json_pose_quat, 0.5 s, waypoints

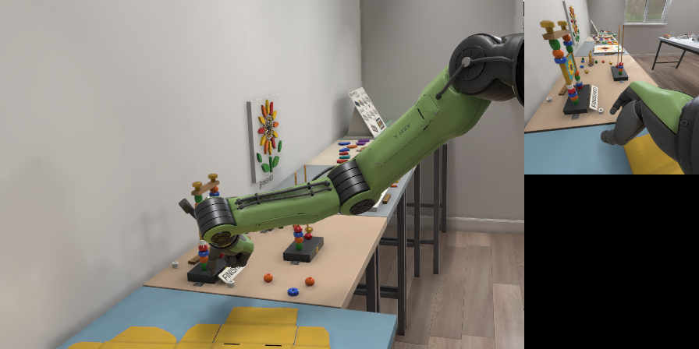R 345 -627 92, 10 -53 -84, -98 -19 0, 23, tips 15 21 125, 15 74 125, 6 44 74, -10 41 66. Base. Camera 906 374 554, -55 -80 -22, -82 58 -6
{"arm": {"position": [0.345, -0.627, 0.092], "rotation": [0.179, 0.742, -0.609, 0.217], "gripper": 0.023, "thumb": [0.015, 0.021, 0.125], "index": [0.015, 0.074, 0.125], "middle": [0.006, 0.044, 0.074], "ring": [-0.010, 0.041, 0.066]}, "base": [0.000, 0.000, 0.000]}

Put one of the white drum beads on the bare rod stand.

{"arm": {"position": [0.292, -0.672, 0.064], "rotation": [0.216, 0.590, -0.760, 0.166], "middle": [0.006, 0.044, 0.073]}}
